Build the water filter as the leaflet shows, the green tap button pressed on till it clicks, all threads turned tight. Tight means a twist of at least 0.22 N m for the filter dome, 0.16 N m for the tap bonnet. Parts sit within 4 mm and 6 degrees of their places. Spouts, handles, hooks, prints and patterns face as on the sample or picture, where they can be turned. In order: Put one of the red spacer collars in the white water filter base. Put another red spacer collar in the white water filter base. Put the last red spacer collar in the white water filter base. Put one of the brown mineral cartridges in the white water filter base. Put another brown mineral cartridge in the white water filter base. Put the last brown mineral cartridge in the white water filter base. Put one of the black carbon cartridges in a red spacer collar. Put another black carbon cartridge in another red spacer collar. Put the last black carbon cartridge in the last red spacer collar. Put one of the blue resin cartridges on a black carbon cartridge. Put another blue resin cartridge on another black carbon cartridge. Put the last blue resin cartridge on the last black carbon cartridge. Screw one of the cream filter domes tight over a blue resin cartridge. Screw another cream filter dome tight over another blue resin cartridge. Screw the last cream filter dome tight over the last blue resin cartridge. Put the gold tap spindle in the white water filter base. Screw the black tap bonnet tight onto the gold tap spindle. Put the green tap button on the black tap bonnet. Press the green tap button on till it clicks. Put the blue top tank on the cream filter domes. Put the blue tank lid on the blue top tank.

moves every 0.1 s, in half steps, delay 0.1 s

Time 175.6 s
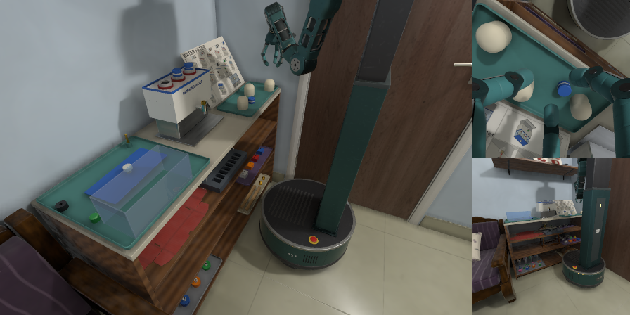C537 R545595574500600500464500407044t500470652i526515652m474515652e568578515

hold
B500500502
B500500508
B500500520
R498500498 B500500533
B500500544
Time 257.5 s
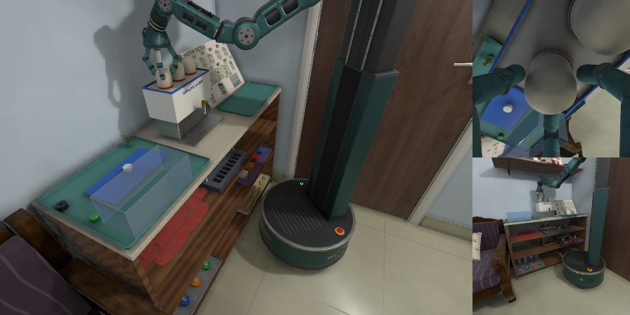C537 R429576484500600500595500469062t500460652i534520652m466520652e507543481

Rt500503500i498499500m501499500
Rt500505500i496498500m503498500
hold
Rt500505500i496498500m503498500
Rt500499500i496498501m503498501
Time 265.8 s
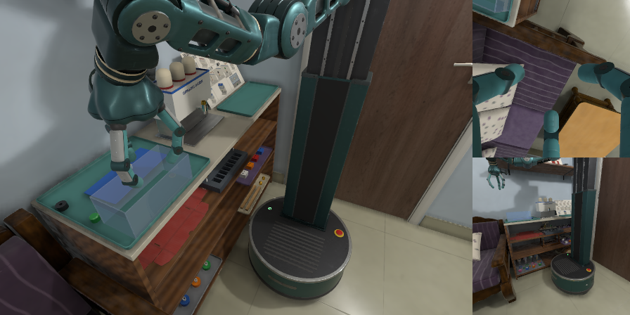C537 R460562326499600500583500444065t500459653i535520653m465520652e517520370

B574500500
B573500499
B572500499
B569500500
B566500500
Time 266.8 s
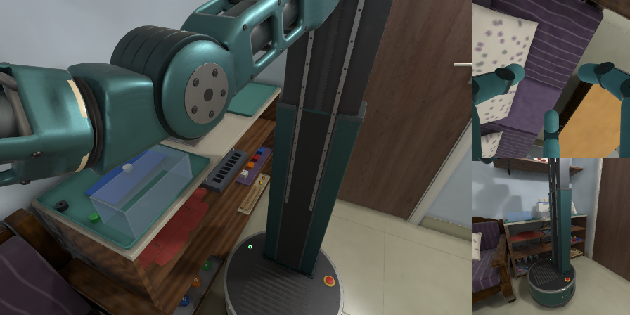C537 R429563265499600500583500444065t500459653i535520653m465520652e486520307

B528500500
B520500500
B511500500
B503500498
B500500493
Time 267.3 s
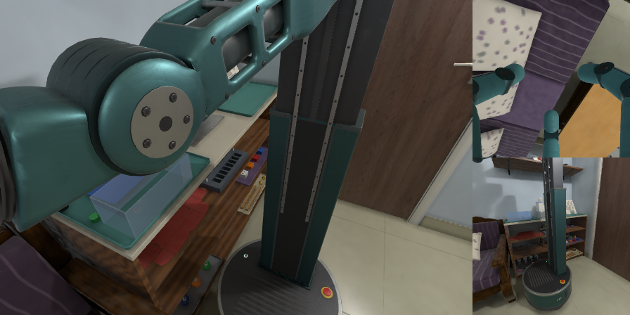C537 R424563255500600500583500444065t500459653i535520653m465520652e480520295

B499500485
B500500475
R496502501 B500500466
B501500457
B500500450
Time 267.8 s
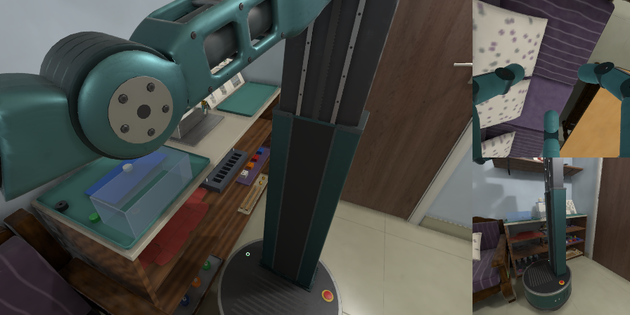C537 R415562265499600500578501438065t500459653i535520653m465520652e474520300

B500500443
R501498504 B500500437
B500500431
B500500426
B500500421
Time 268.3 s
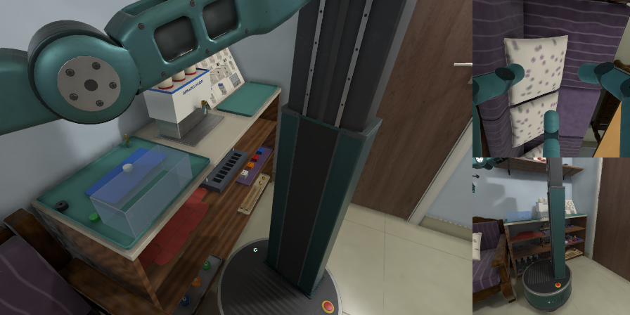C537 R393562297499600500562500422065t500459653i535520653m465520652e459520315

B500500418
R500500502 B500500416
B500500415
B500500415
B500500415
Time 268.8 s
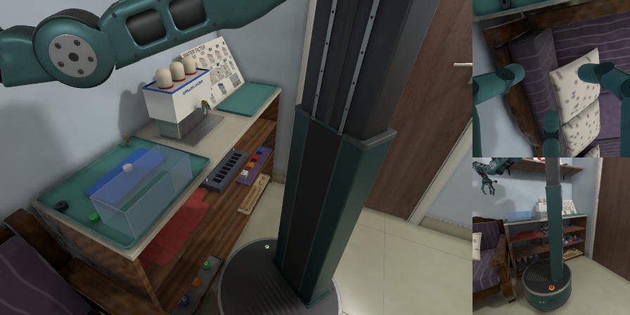C537 R375562345500600500536500407065t500459653i535520653m465520652e445520342

B500500416
B500500419
B500500423
B500500428
B500500432
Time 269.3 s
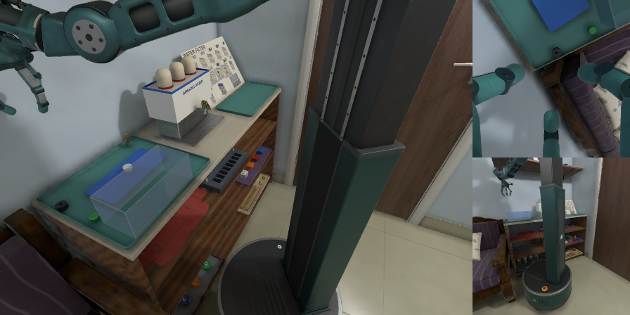C537 R373562394500600500507500400065t500459653i535520653m465520652e439520372

B500500438
R500500498 B500500446
B500500453
B500500461
R500498498 B500500469
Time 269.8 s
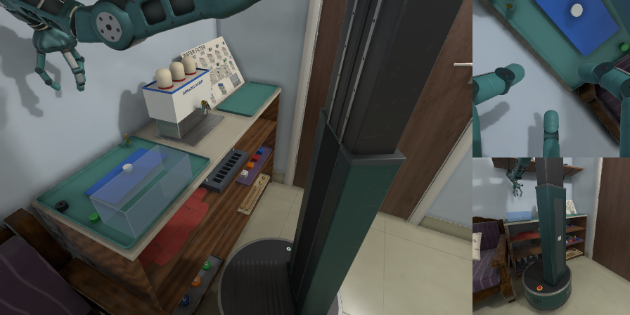C537 R380562428500600500487500401065t500459653i535520653m465520652e440520394

R499498496 B500500478
B500500487
R499500496
hold
hold
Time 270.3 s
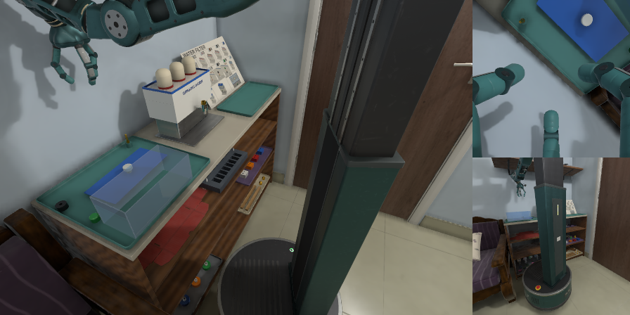C537 R383562436500600500481500402065t500459653i535520653m465520652e442520401

hold
hold
hold
R500504500
R500516500e500516500
R500530500e500532500
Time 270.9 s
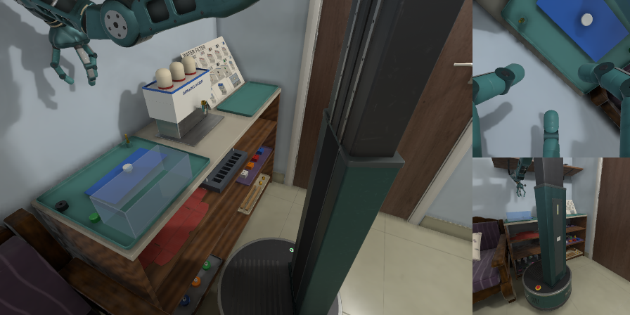C537 R383563436500600501481500402065t500459653i535520653m465520652e442520401

R500544500e500544500
R500550500e500548500
R500556500e502550500
R500548500e500546500
R500546500e500544500
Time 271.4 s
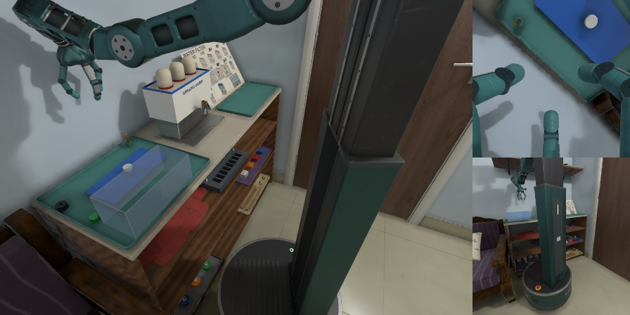C537 R383576436500600500481500402065t500459653i535520653m465520652e442531401

R500542500e500544500
R500546500e500546500
R500544500e500546500
R500544500e500544500
R500542500e500542500
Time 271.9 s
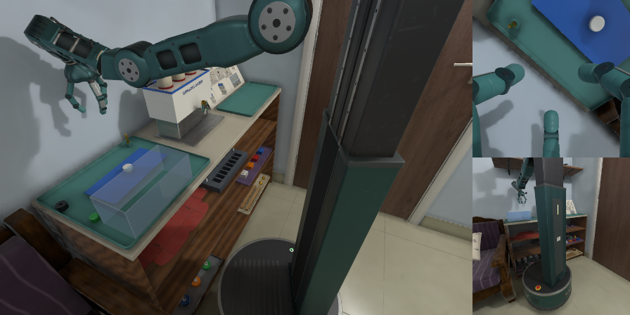C537 R383587436500600501481500402065t500459653i535520653m465520652e442543401

R500540498e500542500
R500534498e500542500
R500524500e498532500
hold
hold
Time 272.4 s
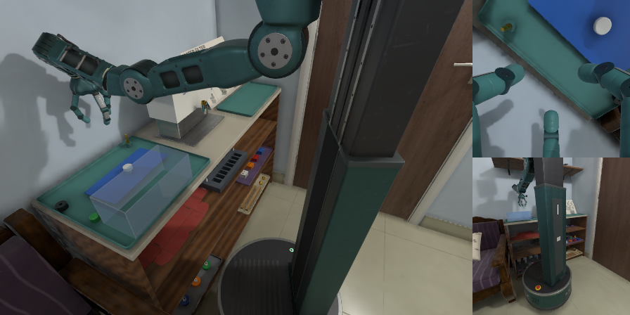C537 R383596436500600501481500402065t500459653i535520653m465520652e442554401

hold
hold
hold
R502514514502494502500t500504500i497498500m503498500
R506528531504486501500t500510500i492495500m508496500
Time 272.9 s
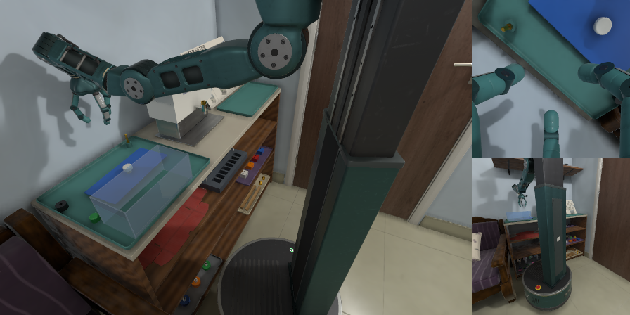C537 R383596436499600501482501402064t500459653i535520653m465520652e442554401

R509548557508478503500t500513500i489494500m510494500
R512562575511472505500t500513500i489494500m510494500
R513570583513468506500t500513500i489494500m510494500
R512568577511468509500t500506500i490494500m510494500
R507556556509476507500t500506500i495497500m505497500
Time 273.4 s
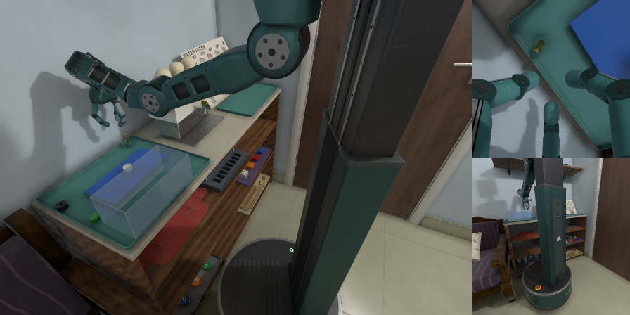C537 R386610453495600508505509400031t500478653i521512653m478513653e448566406

R504542534506486503500i495497500m505497500
R502522514t500505498i495497498m505497498
Rt500514494i483490491m516491492
R500500500t500503499i496498499m503498499
Rt500497502i504502502m497502502
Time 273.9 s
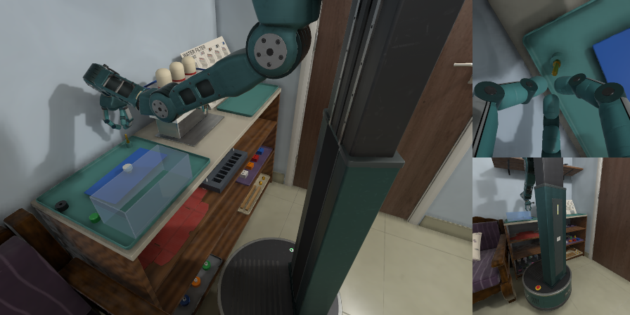C537 R387618460492599511514512402003t500489649i508504649m491505649e453572409

R500502500
R500516500500500502500
R502530500
R502544500
R500546500
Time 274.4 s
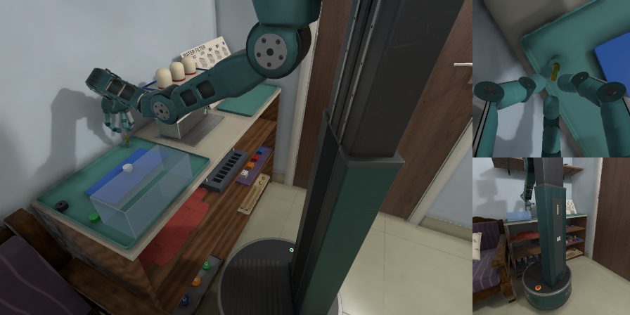C537 R387622460491599511513512402017t500483653i515508652m485509652e454573409

R500542500
R500530500
R500516500
R500506498
hold
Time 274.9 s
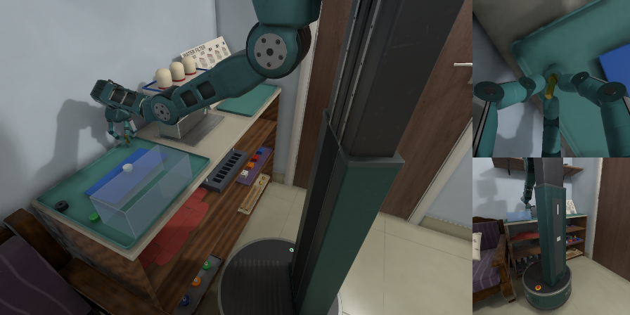C537 R387630460491599511513512402017t500483653i515508652m485509652e454574408

hold
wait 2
R500500502
hold
R500498502
hold
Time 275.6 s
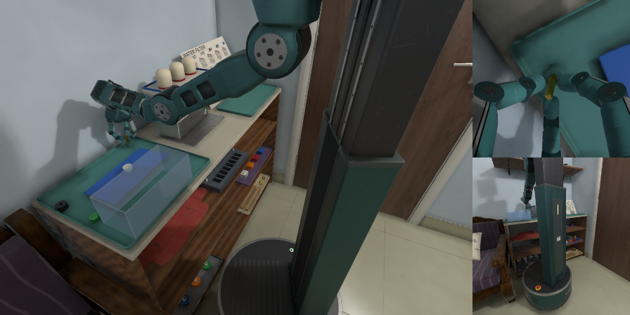C537 R387630460491599511513512402017t500483653i515508652m485509652e454574408

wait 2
Rt500505500i496498500m504498500
hold
Rt500506500i496498500m504498500
Rt500505500i496497500m504498500
Rt500505500i496498500m504498500
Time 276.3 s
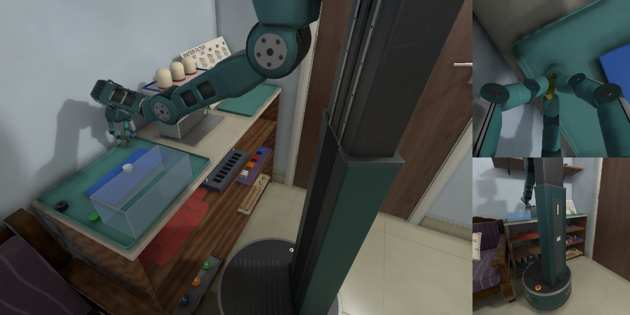C537 R387630460491599511513512402009t500488653i511507652m488507652e454574408

Rt500506500i495497500m504497500
Rt500503498i497498498m503498498
R500502500t500507495i492495494m509495494
Rt500510493i487492491m514492491
Rt500511494i486492491m514492491
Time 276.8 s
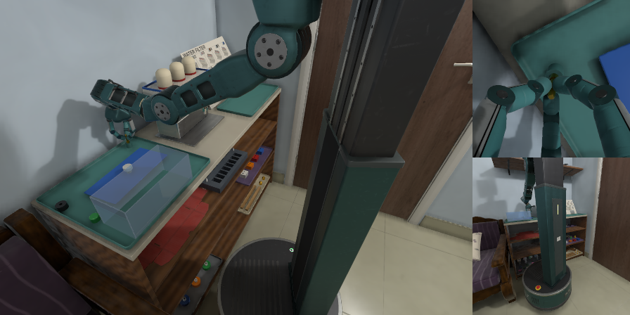C537 R387630460491599511513512402004t500491653i509505653m490506653e454573408

R500490500
R500474500
R502458500
R504448498500502500500
R519440492502504500500
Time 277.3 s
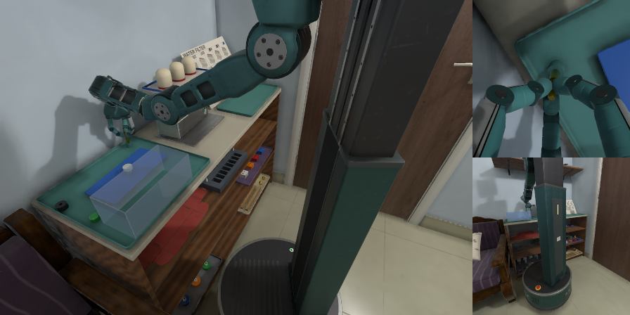C537 R387625460491599511513513402003t500492652i509505652m491505652e454574408

R544432478506508499500
R571434469510510497500
R588442464510510497500
R597450469510508499500
R602452477508504499500
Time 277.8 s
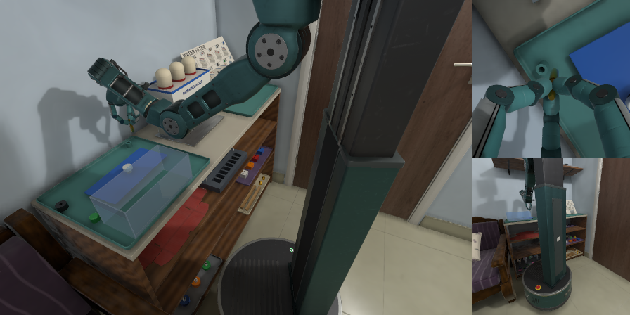C537 R400609455492598518507518402003t500492652i509505652m491505652e460584404

R605452485506500499500
R606454490504498499500
R606456496504500501500
R607460502506500501500
R607464517
